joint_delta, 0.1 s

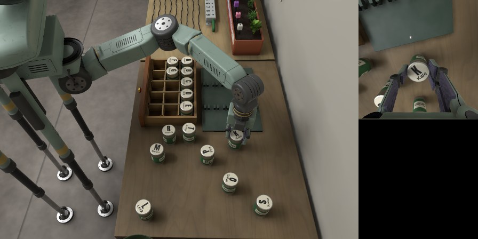R joints -10 105 93 76 75 90 -130, 755 -287 69, 1 0 -100, 90 -44 1, 46. Torso joints 563. Base. Camera 481 -780 930, 8 57 -82, 98 -19 -3

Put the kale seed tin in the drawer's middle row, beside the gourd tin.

R500504497497496505501496 B500500500
